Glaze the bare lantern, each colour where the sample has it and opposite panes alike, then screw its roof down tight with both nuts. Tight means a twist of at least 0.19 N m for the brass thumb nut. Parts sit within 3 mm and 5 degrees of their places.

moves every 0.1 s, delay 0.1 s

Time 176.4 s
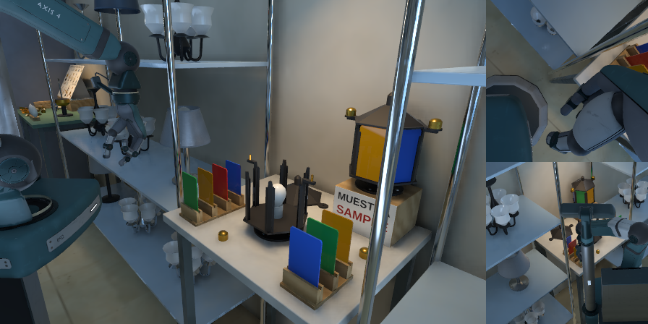C519 R421558432455576454554564555015t515526625i516567625m506544574e376463380

R513520471500517500500t500505499i500495499m500500499
R511517483502513498500t501515496i501489496m500500498
R506511493501507498500t500498501i499503501m500500501
R503505498501503499500t499494502i498509502m500500502
Rt499491503
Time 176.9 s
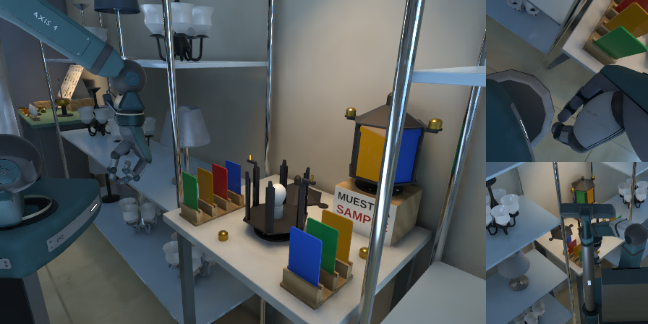C519 R426567421445576465564565540000t516535622i516557623m506544573e374463383

Ri499506502
hold
R500498500
R500492500e499493499
R500485500e500484500
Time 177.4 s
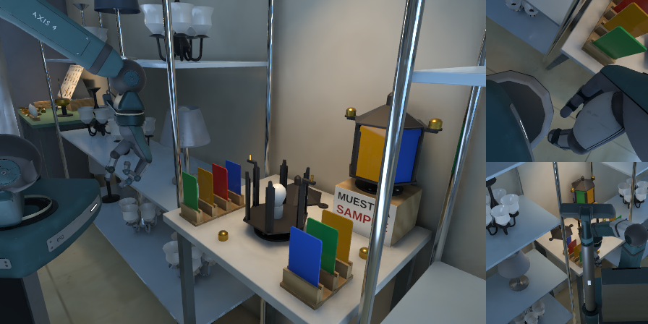C519 R426566421445576466565565540011t515528624i515565625m506544575e373463383

R500479500e500479500
R500474500500500500500e497479498
R500474500e497480498
R500478500e499480499
R500480500e500480500
